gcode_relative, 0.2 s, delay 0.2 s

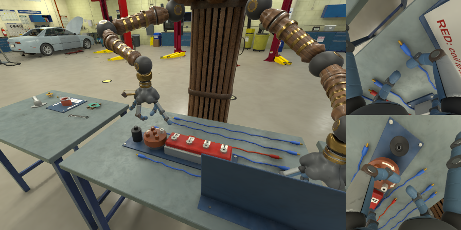R 580 -206 145, 0 -2 -100, -98 21 0, 26, tips 0 -23 163, 140 0 163, 0 23 163, -144 0 160. L 717 514 59, -1 -1 -100, 99 13 -1, 26, tips 0 23 163, 146 0 158, 0 -23 163, -146 0 158. Base. Camera 1211 214 592, -79 -34 -51, -39 92 -2

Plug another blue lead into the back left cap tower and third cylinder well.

T1 G91 G1 X52.0 Y-3.1 Z-7.1 A0.2 B0.1 C0.6 S25.8
T2 G91 G1 X2.5 Y1.1 Z-3.4 A0.0 B0.0 C0.0 S26.3
